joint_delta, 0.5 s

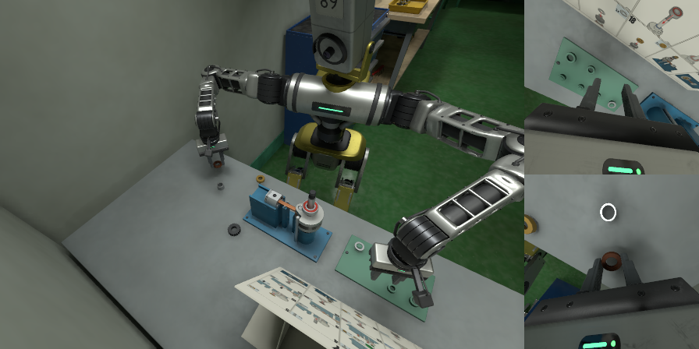R joints 111 111 -117 137 -101 90 -12, 233 -389 71, 0 -1 -100, 64 -77 1, 33. L joints 110 44 -116 90 -75 79 51, 490 240 132, 0 0 -100, 16 -99 0, 39. Torso joints 349. Base. Camera 786 74 764, -60 -29 -75, -38 92 -5

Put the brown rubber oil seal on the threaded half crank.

R533215545460639484701467 B500500500
